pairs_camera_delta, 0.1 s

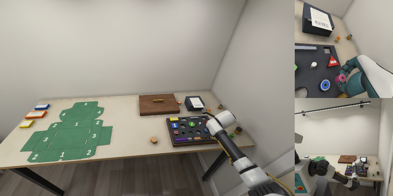R 433 198 775, 0 78 63, 64 -48 60, 16, tips 15 32 124, 24 64 125, 6 63 126, -10 42 56, -22 42 51. Base. Camera 706, 0 -77 -63

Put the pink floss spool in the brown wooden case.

position x=+0 y=+5 z=+3 grip=-15 thumb thumb_x=+1 thumb_y=+13 thumb_z=-4 index index_x=-1 index_y=-5 index_z=-2 middle middle_x=+0 middle_y=-7 middle_z=-3 ring ring_x=+0 ring_y=-1 ring_z=+1 little little_x=+0 little_y=+0 little_z=+0 | base forward=+0 left=+0 turn_left=+0.0
